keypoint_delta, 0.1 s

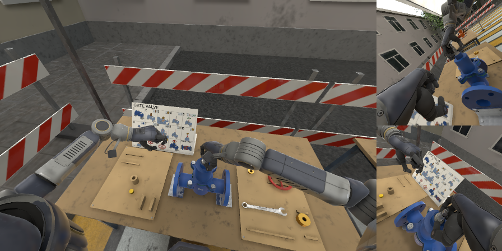R 65 515 309, -25 97 -7, -28 -1 96, 11, tips 19 28 107, 18 64 108, 6 45 63, -10 42 56, -22 42 51. L -124 518 392, 44 89 9, -87 45 -18, 13, tips 18 -27 107, 17 -67 107, 6 -43 74, -10 -40 66, -22 -39 59. Base. Camera 1516, 0 70 71, 100 0 0

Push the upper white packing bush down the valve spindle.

R499501500503499495500499503t500498500i500501500m500500500r500500500l501500500 L500500501496503499504499500t500500500i500500500m500500500r500500500l500500500 B500500500
